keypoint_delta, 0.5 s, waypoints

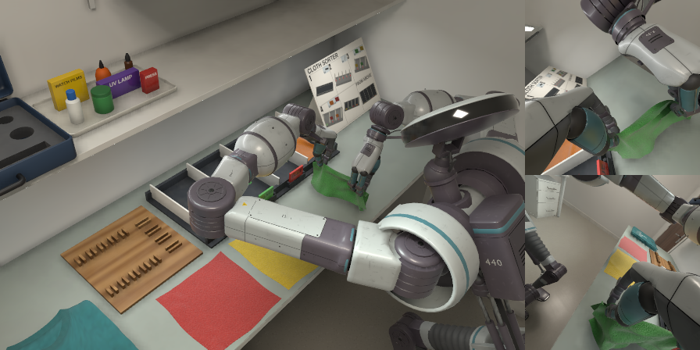R 352 1039 1222, 0 100 0, -67 0 -74, 0, tips 25 56 152, 30 76 153, 5 62 155. L 226 1006 1324, 3 100 3, -66 4 -75, 0, tips 22 -51 152, 30 -67 155, 5 -62 153. Base. Camera 1131, 1 63 78, 100 -2 0

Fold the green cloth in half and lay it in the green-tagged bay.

R480520480500500500500500500t499522490i500489496m502491495 L486512483500500502500500502t503479491i499517493m501507497 B500500500
